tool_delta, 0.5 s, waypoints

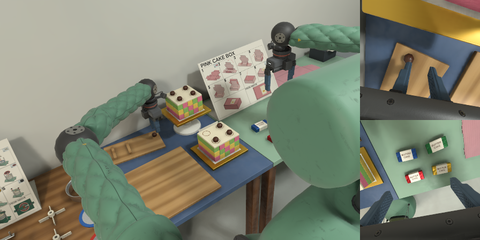R 337 617 1066, 0 100 0, 89 0 46, 110. L -215 791 1077, 1 100 -1, 56 -1 -83, 32. Camera 1642, -7 58 81, 99 12 0

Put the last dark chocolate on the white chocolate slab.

R499499502500500500500 L496475524501500505500
